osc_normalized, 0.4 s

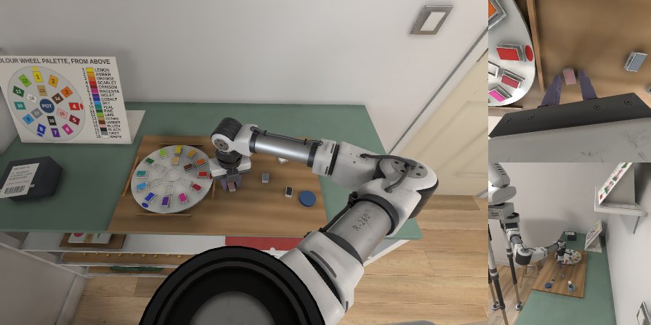R 635 -15 38, 0 1 -100, 15 -99 -1, 33. Base. Head -7 53. Camera 244 -9 669, 60 -7 -80, -12 -99 0

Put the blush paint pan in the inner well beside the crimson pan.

[-0.001, -0.002, -0.021, 0.000, 0.000, 0.000, 1.00, 0.000, 0.000, 0.000, 0.000, 0.000]
